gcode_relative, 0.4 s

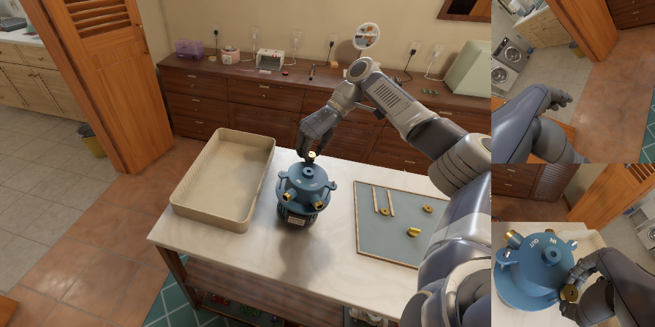R 533 -290 207, 0 0 -100, -18 98 0, 22, tips 16 27 124, 24 64 126, 6 64 126, -10 41 66, -21 39 59. L 378 442 307, 0 0 -100, -94 -35 -1, 96, tips 15 12 123, 21 -106 124, 4 -106 125, -13 -107 122, -28 -104 102. Base. Head -12 45. Camera 96 0 645, 70 -15 -70, -21 -98 1

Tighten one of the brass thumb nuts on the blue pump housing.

T1 G91 G1 X0.3 Y0.0 Z-0.5 A-0.4 B-0.1 C-22.1 S6.0
T1 M100 (thumb) 0.2 3.3 -0.7
T1 M100 (index) -0.7 -2.1 -0.6
T1 M100 (middle) 0.1 -2.0 -1.0
T1 M100 (ring) 0.0 0.1 -4.5
T1 M100 (little) 0.9 1.0 -4.0
